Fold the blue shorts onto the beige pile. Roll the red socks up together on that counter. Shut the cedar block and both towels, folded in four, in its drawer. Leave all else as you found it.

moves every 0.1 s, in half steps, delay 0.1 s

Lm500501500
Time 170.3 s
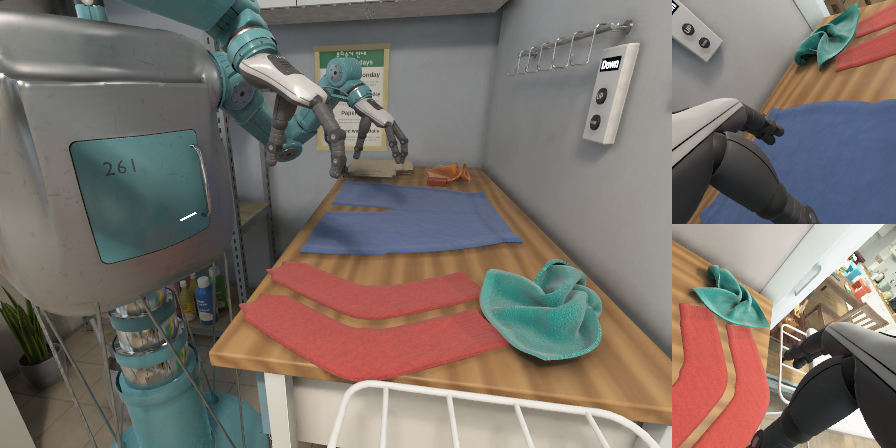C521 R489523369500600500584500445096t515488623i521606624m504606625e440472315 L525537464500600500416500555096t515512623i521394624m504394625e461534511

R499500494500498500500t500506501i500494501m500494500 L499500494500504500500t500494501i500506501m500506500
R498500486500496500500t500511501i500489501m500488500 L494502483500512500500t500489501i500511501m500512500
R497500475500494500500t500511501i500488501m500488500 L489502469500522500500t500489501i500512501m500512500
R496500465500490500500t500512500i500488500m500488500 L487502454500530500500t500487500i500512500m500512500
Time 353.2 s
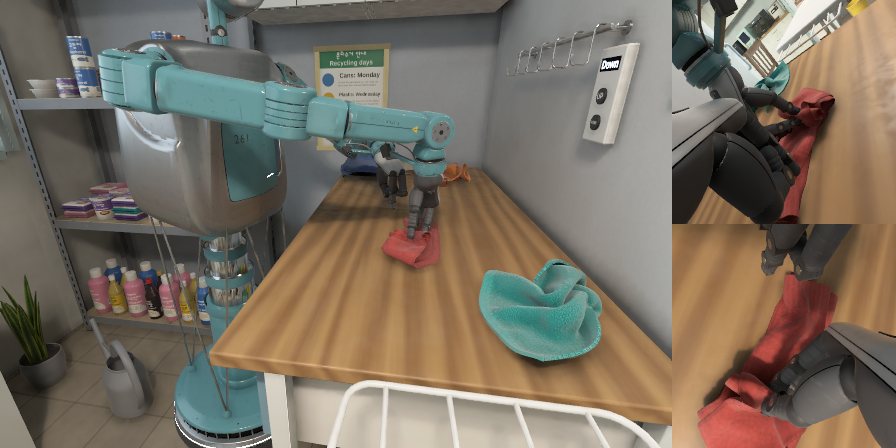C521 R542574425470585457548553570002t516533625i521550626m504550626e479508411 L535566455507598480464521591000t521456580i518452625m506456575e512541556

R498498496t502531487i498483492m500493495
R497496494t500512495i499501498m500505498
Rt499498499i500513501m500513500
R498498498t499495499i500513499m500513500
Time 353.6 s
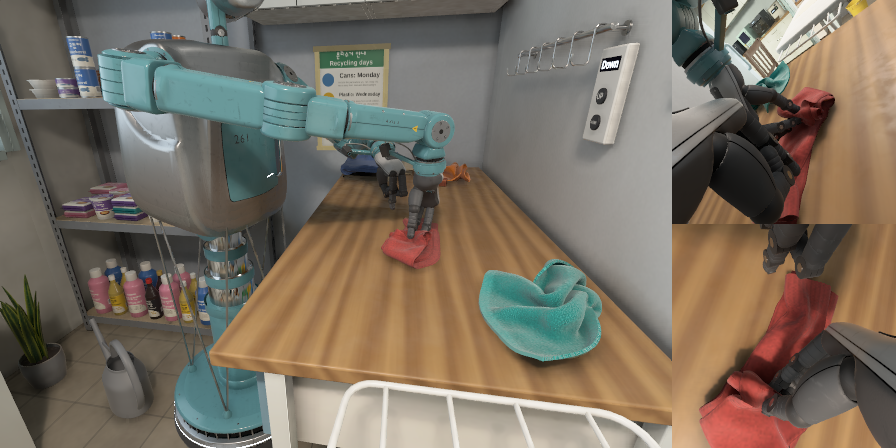C521 R541573424470585456548553570005t515535624i521555626m504556625e479508409 L535566455507598480464521591000t521456580i518452625m506456575e512541556

R498498498t500492500i501513499m500511500
R498498498t500495500i500507499m500505500
R498498498t500498500i500502500m500501500
Rm500498500
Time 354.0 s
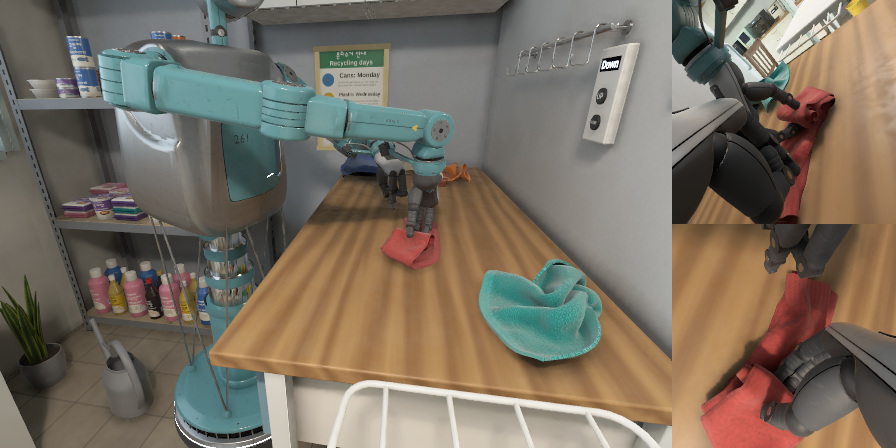C521 R541573424470585457548553570023t515528624i521567625m504566625e479508408 L535566455507598480464521591000t521456580i518452625m506456575e512541556

Rt500501500i500498500
Rm500499500
Ri500499500
hold
Rt500503500i500499500m500499500
R504500504t501507498i500497499m500498499
R505498509t501510498i500495499m500496499
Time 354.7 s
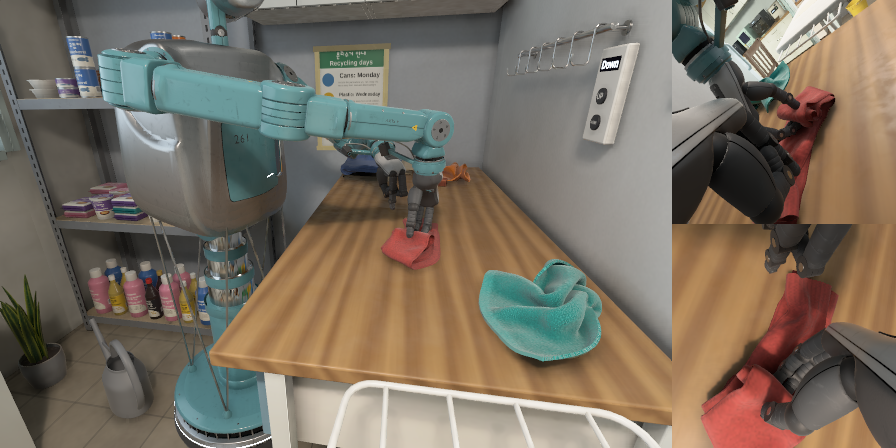C521 R541573424470585457548553570015t516533623i521563625m504563625e479507408 L535566455507598480464521591000t521456580i518452625m506456575e512541556

R507494511t500506498i500496499m500497499
R509490511t500501500i500499500m500499500
R507488511t500498501
R505486507t500497501i500502501
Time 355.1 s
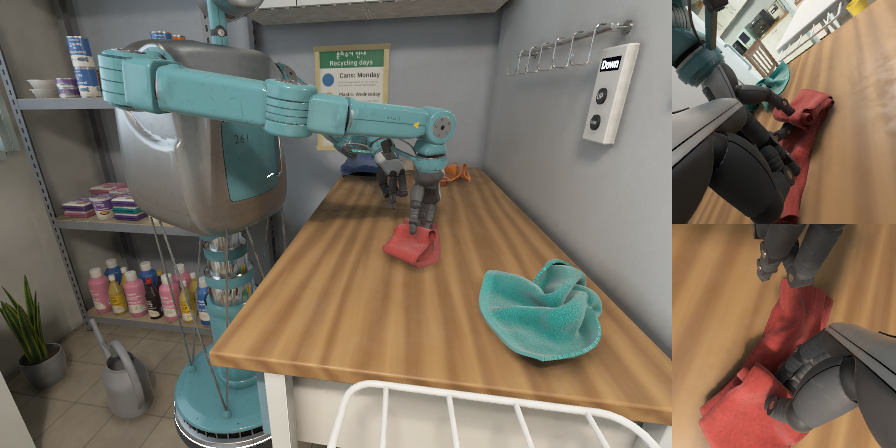C521 R543571426470585457548553570010t516536623i521561624m504561624e480506413 L535566455507598480464521591000t521456580i518452625m506456575e512541556

R502482500507502495500t500497501
R498476498513506489500e488488430
R495470491520508484500e478488409
R491468489524508483500t500495501i500502500m500503501e470494408
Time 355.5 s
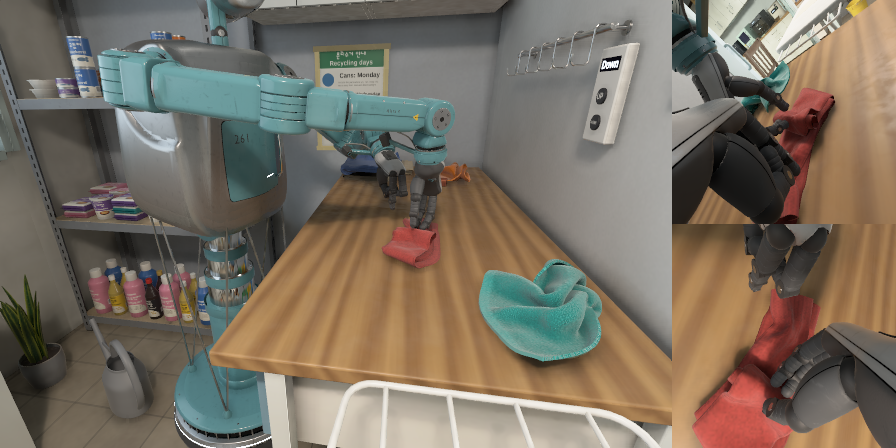C521 R543566426475590465554543572013t516533624i521563625m504562624e478504401 L535566455507598480464521591000t521456580i518452625m506456575e512541556

R489474487524508481500e464502411
R488486485524508481500
R484494482524508481500
R482496480522508480500
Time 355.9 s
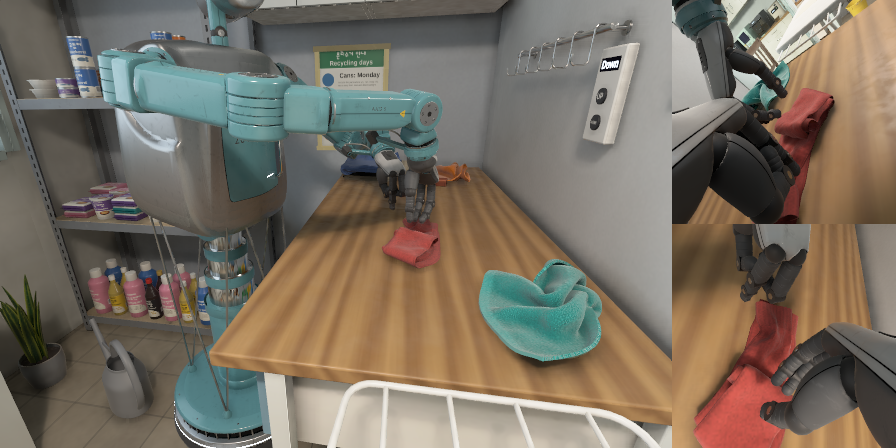C521 R541562424487598483563522575020t515529625i521564625m504564625e469506383 L535566455507598480464521591000t521456580i518452625m506456575e512541556

R478498477522508480500
R477498473522508480500
R473498469524508481500
R471500469522508480500
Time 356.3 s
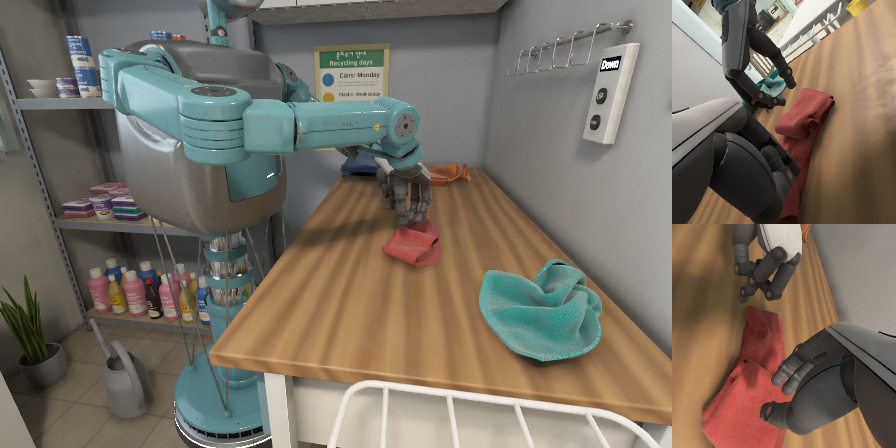C521 R536562419501600500569499572020t515529625i521564625m504564625e456512370 L535566455507598480464521591000t521456580i518452625m506456575e512541556

R475502473518506484500
R482500482513504489500
R491500491
R496500496502500498500
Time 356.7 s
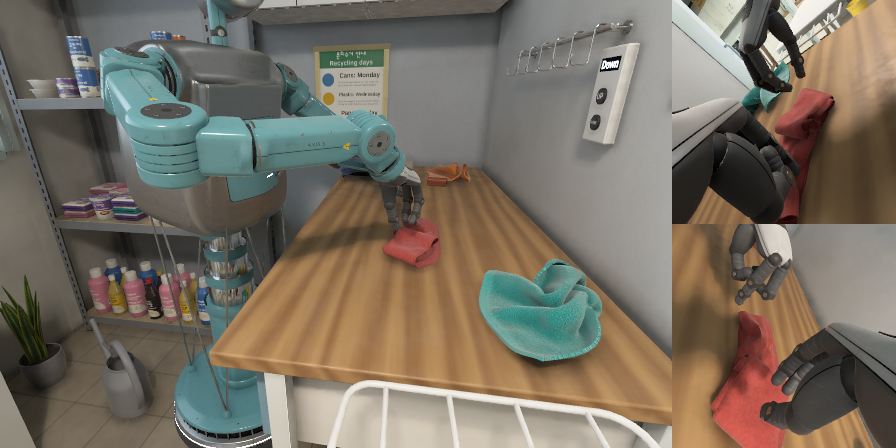C521 R533562415510599510571486569020t515529625i521564625m504564625e447516363 L535566455507598480464521591000t521456580i518452625m506456575e512541556

R500502500
hold
hold
hold
R505500507498498502500t500495500i500505500m500505500
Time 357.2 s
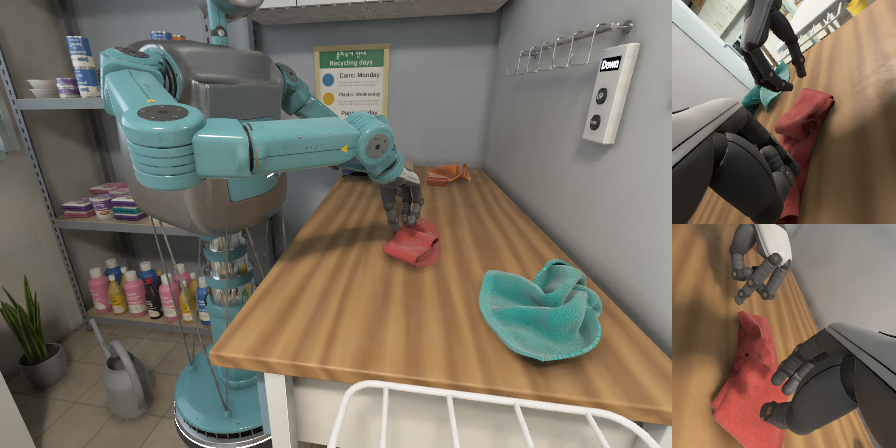C521 R533562415510599510571486569020t515529625i521564625m504564625e447516363 L535566455507598480464521591000t521456580i518452625m506456575e512541556

R513502513496496504500t500489500i500511500m500511500
R522506521493494507500t500489500i500511500m500511500
R527508525491492507500m500508500
R527508525491490507500
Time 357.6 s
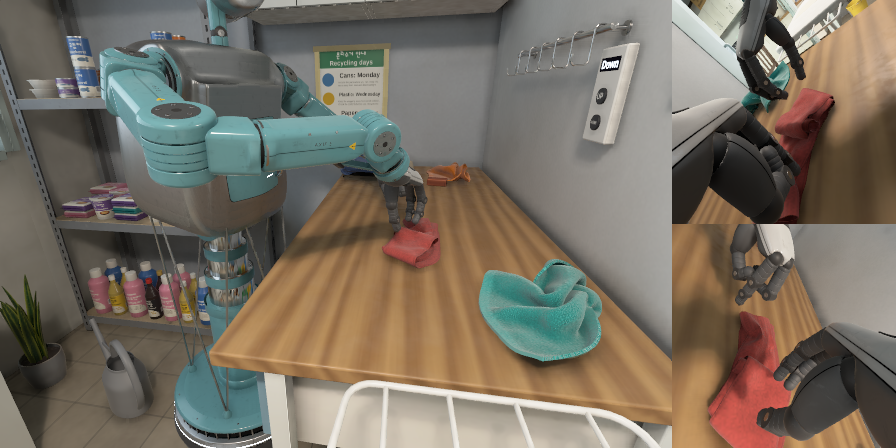C521 R536563418506600507569491572040t515519625i521575625m504574625e454515368 L535566455507598480464521591000t521456580i518452625m506456575e512541556

R525510525491490509500
R524512521489492509500
R520512518489492507500
R515514514491490507500
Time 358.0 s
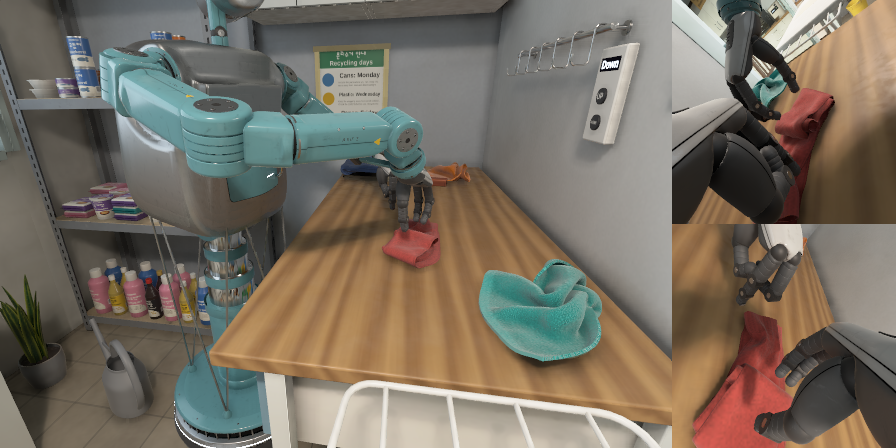C521 R541565422500600499564500577044t515518625i521576625m504577625e462514377 L535566455507598480464521591000t521456580i518452625m506456575e512541556

R511514511491490507500
R507514509
R505516507498498502500
R504520504e505502509
